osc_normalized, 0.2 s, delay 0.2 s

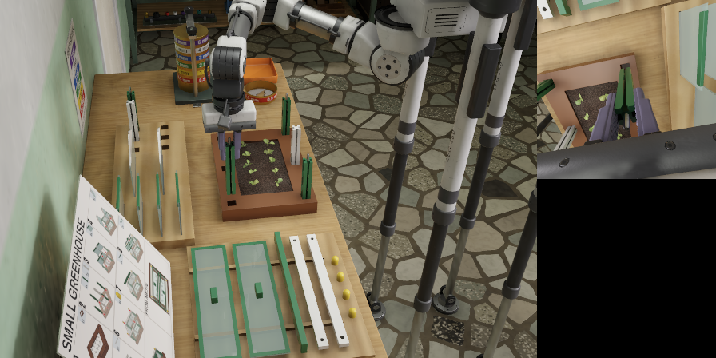R 660 139 183, 1 0 -100, 100 2 1, 20. Base. Camera 779 1312 1013, -14 -78 -61, -99 17 1

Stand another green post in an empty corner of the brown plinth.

[0.000, 0.000, 0.000, 0.000, 0.000, 0.000, 1.00, 0.000, 0.000, 0.000]
